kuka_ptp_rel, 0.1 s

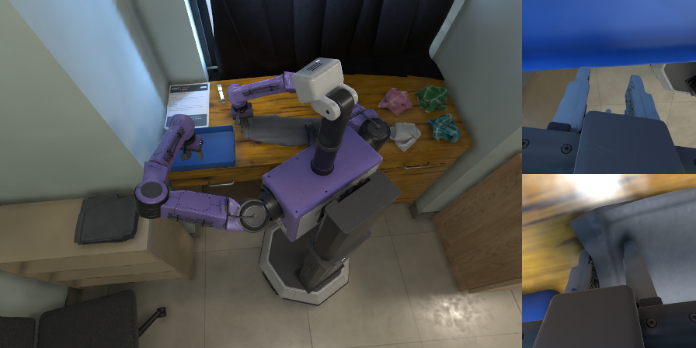R joints 96 2 58 56 -41 -88 104, 578 -35 15, -6 -10 -99, -49 -86 12, 31. L joints 120 53 53 104 -50 -89 25, 501 265 110, 0 0 -100, -70 -72 0, 40. Torso joints 656. Base. Camera -231 370 1179, 41 -23 -88, -56 -83 -4

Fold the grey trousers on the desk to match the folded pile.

R: PTP_REL {A1 -0.02, A2 -0.52, A3 -0.35, A4 -0.54, A5 0.55, A6 -1.04, A7 0.39}
R: GRIP(22.5)
